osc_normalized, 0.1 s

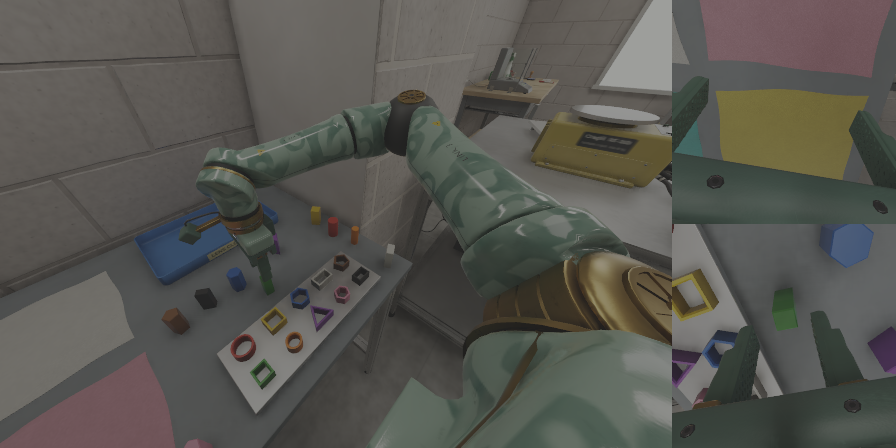R 513 -162 88, -1 -1 -100, 100 -5 -1, 42. L 451 296 180, -1 0 -100, -99 12 1, 110. Base. Camera 183 -60 459, 55 -54 -63, -70 -71 0

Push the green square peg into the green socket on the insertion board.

[-0.001, -0.004, -0.066, 0.000, 0.000, 0.000, 0.25, 0.000, 0.000, 0.000, 0.000, 0.000, 0.000, -1.00, 0.000, 0.000, 0.000]
